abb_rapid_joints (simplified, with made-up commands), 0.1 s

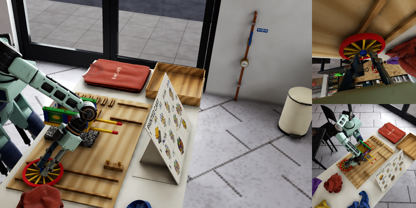R joints -123 -68 -132 89 -82 91 -25, 387 -376 52, -49 -49 -72, 71 -71 1, 40. Torso joints 365. Base. Camera 945 -1278 1070, -12 81 -57, 98 20 7
MoveAbsJ [-122.9,-67.9,-131.9,88.9,-82.4,91.5,-24.5], v10, fine, tool0;
g_MoveTo 39.6;
Set_torso [364.8];
Set_base [0.0,0.0,0.0];

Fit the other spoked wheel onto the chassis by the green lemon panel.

g_MoveTo 13.6;
Set_base [0.0,0.1,0.0];
